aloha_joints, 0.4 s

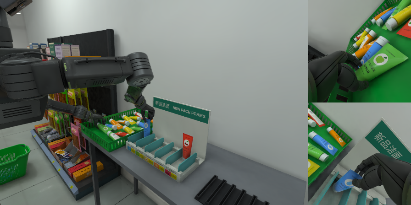R joints 95 20 -124 86 51 -51 94, 618 -77 159, 4 0 -100, 100 -6 4, 13, tips 13 26 105, 20 52 106, 5 52 105, -9 34 53, -18 33 48. L joints 19 52 -53 99 -8 -49 77, 519 302 28, 26 11 -96, -95 -14 -27, 33, tips 12 -16 105, 20 -62 105, 5 -61 105, -8 -34 51, -18 -33 46. Torso joints 828. Base. Camera -7 -740 535, 69 67 -28, 70 -71 1
[0.336, 0.914, -0.930, 1.733, -0.136, -0.864, 1.343, 0.41, 0.012, -0.016, 0.105, 0.020, -0.062, 0.105, 0.005, -0.061, 0.105, -0.008, -0.034, 0.051, -0.018, -0.033, 0.046, 1.665, 0.348, -2.158, 1.496, 0.888, -0.894, 1.636, 0.16, 0.013, 0.026, 0.105, 0.020, 0.052, 0.106, 0.005, 0.052, 0.105, -0.009, 0.034, 0.053, -0.018, 0.033, 0.048, 0.828, 0.000, 0.000, 0.000]

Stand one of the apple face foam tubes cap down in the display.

[0.382, 0.996, -0.910, 1.884, -0.017, -0.962, 1.283, 0.23, 0.014, -0.038, 0.099, 0.019, -0.051, 0.103, 0.004, -0.051, 0.102, -0.008, -0.034, 0.048, -0.018, -0.034, 0.044, 1.763, 0.380, -2.144, 1.603, 0.970, -0.964, 1.665, 0.39, 0.013, 0.017, 0.105, 0.020, 0.061, 0.106, 0.005, 0.062, 0.105, -0.009, 0.034, 0.054, -0.018, 0.033, 0.049, 0.828, 0.000, 0.000, 0.000]
